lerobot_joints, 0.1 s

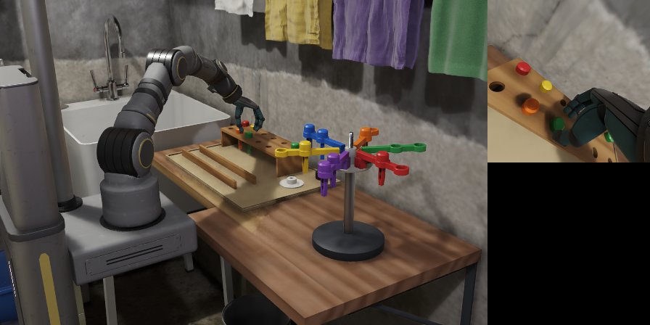R joints -40 49 1 61 -38 51 70, 564 336 105, 0 0 -100, 98 -17 0, 33, tips 13 16 104, 18 62 105, 3 62 105. Torso joints 502. Base. Camera -302 -1188 632, 45 82 -34, 87 -49 -3
{"j1.pos": -40.1, "j2.pos": 49.3, "j3.pos": 1.1, "j4.pos": 60.8, "j5.pos": -37.9, "j6.pos": 50.9, "j7.pos": 70.2, "grip.pos": 41, "thumb_x.pos": 12.8, "thumb_y.pos": 16.3, "thumb_z.pos": 104.3, "index_x.pos": 18.0, "index_y.pos": 62.1, "index_z.pos": 105.4, "middle_x.pos": 3.3, "middle_y.pos": 62.1, "middle_z.pos": 105.2, "t1.pos": 501.9, "forward.pos": 0.0, "left.pos": 0.0, "turn_left.pos": 0.0}

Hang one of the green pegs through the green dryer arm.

{"j1.pos": -40.6, "j2.pos": 50.4, "j3.pos": 0.3, "j4.pos": 61.9, "j5.pos": -38.8, "j6.pos": 48.8, "j7.pos": 71.7, "grip.pos": 41, "thumb_x.pos": 12.9, "thumb_y.pos": 16.5, "thumb_z.pos": 104.2, "index_x.pos": 17.8, "index_y.pos": 62.3, "index_z.pos": 105.8, "middle_x.pos": 3.3, "middle_y.pos": 62.6, "middle_z.pos": 104.6, "t1.pos": 501.9, "forward.pos": 0.0, "left.pos": 0.1, "turn_left.pos": 0.0}
